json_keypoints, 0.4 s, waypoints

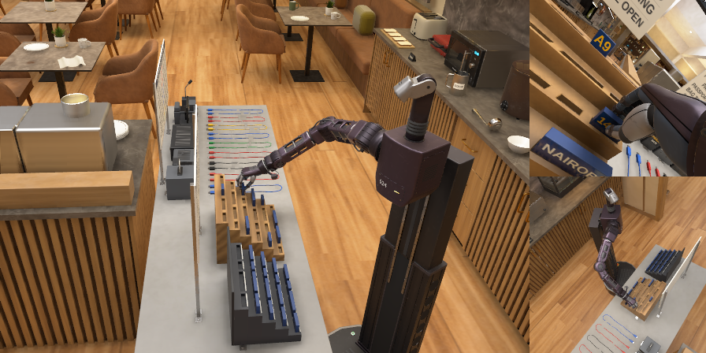R 309 -636 165, 30 -16 -94, 83 -44 34, 9, tips 13 28 105, 20 49 106, 5 50 105, -9 34 54, -18 33 49. Base. Camera 1283 876 1379, -49 -68 -54, -83 56 4
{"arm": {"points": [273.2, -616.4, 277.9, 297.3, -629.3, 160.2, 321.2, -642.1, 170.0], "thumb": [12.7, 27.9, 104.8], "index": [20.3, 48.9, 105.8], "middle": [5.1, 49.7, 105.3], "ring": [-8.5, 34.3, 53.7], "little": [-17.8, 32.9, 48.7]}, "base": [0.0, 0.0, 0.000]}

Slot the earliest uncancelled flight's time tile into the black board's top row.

{"arm": {"points": [269.2, -604.7, 313.4, 297.1, -619.6, 197.2, 313.7, -628.4, 204.1], "thumb": [13.6, 39.1, 101.4], "index": [19.2, 43.3, 104.0], "middle": [4.8, 46.2, 103.8], "ring": [-8.5, 34.3, 51.2], "little": [-16.6, 32.9, 46.4]}}
